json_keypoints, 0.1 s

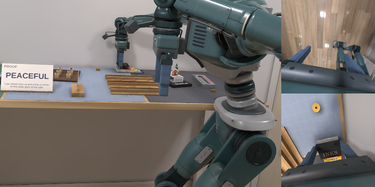R 378 -683 866, -1 0 -100, 14 -99 0, 75. L 276 366 1044, 0 0 -100, 0 -100 0, 110. Base. Camera 379 1194 1264, -6 -96 -29, -100 4 8
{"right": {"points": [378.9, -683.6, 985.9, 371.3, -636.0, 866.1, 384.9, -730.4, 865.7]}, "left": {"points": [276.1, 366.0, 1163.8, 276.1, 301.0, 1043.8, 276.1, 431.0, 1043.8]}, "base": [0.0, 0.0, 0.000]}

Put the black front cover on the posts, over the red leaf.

{"right": {"points": [378.6, -684.0, 982.9, 371.6, -640.3, 863.1, 384.1, -727.0, 862.8]}, "base": [0.0, 0.1, 0.000]}
